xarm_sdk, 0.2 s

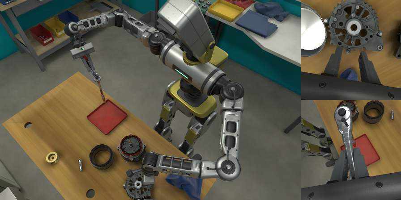R 368 -387 378, 11 64 -76, 98 -18 -1, 13. L 484 166 135, 11 -3 -99, -63 -78 -5, 33. Base. Camera 655 383 1176, -39 -43 -82, -74 68 0
right.set_servo_cartesian([367.5, -386.8, 378.5, -179.3, -40.2, 79.4])
right.set_gripper_position(99)
left.set_servo_cartesian([484.2, 166.4, 134.7, -177.0, -6.1, -39.4])
left.set_gripper_position(251)
base.move(0.0, 0.0, 0.0)

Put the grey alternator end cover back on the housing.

right.set_servo_cartesian([367.5, -386.7, 380.0, -179.3, -40.3, 79.4])
right.set_gripper_position(0)
left.set_servo_cartesian([463.2, 186.5, 93.8, -179.8, -1.4, -39.2])
base.move(-0.1, -0.1, 0.0)
